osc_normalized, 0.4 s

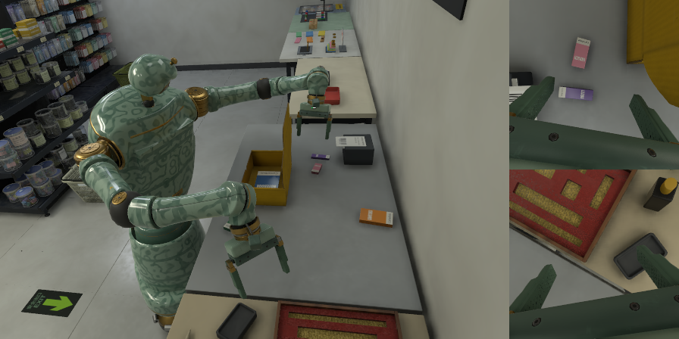R 763 -289 128, 39 -18 -90, -43 -90 -1, 110. L 573 392 123, 5 -32 -95, -99 -17 0, 103. Base. Camera 1075 -704 805, -49 66 -57, 84 54 -9

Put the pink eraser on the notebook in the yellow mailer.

[0.000, 0.000, 0.000, 0.000, 0.000, 0.000, -1.00, 0.231, -0.258, -0.235, -0.001, -0.003, -0.069, -0.87, 0.000, 0.000, 0.000]
